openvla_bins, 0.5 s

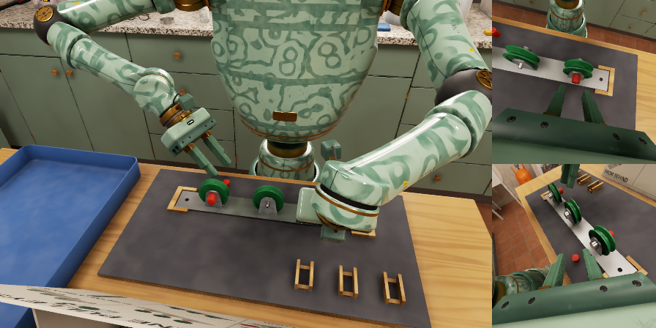R -58 5 737, 64 76 6, -57 52 -64, 34. L 143 99 609, 10 31 95, 98 13 -14, 32. Base. Camera 522, -2 -78 -62

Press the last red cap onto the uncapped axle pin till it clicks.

134 142 136 128 128 128 60 128 128 128 128 128 128 73 128 128 128
